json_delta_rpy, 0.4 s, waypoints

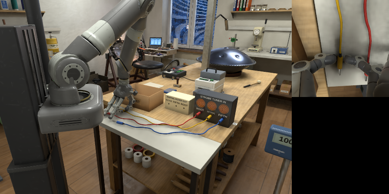R 282 367 5, -4 -3 -100, -82 -57 5, 19, tips 0 -22 158, 30 124 157, 0 20 160, -30 123 159. Base. Camera 172 -726 522, 20 91 -36, 98 -22 0

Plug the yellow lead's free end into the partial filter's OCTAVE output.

{"arm": {"position": {"x": 0.0, "y": -0.2, "z": -0.7}, "grip": 0.03, "thumb": {"thumb_x": 0.0, "thumb_y": 6.0, "thumb_z": -0.1}, "index": {"index_x": 0.0, "index_y": 0.1, "index_z": 0.4}, "middle": {"middle_x": 0.0, "middle_y": -8.4, "middle_z": 0.0}, "ring": {"ring_x": 0.0, "ring_y": 2.1, "ring_z": -2.0}}, "base": {"forward": 0.1, "left": 0.0, "turn_left": 0.0}}
